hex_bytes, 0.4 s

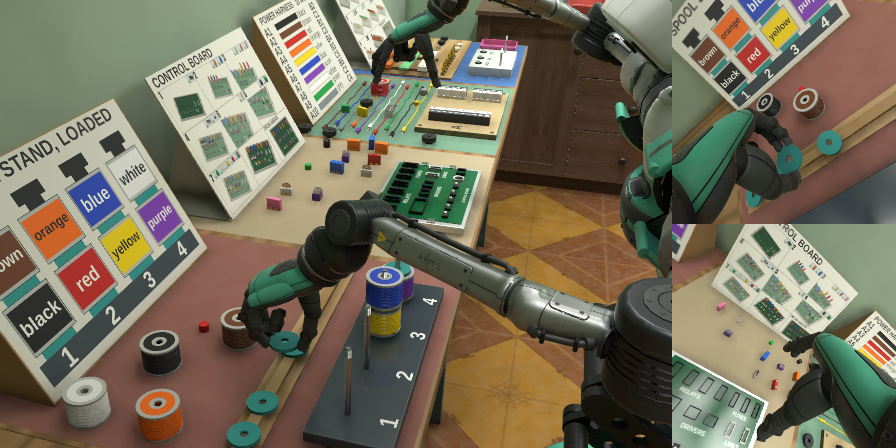R 137 409 1371, 0 100 0, -95 1 30, 96, tips 15 -12 123, 23 106 124, 6 106 125, -10 40 67, -21 39 60. L -67 562 746, -1 100 0, 94 1 -35, 33, tips 16 -21 124, 24 -69 125, 7 -69 125, -10 -40 63, -21 -40 57. Base. Camera 1436, 0 47 88, 100 0 0

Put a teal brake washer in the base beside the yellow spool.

80080080080080080000080080080080080080080080080080080080080080080093CA8D4B380F802A3CD047F77CC7EB7F98207F680180F8018027FC7D07F87F87E0800800800
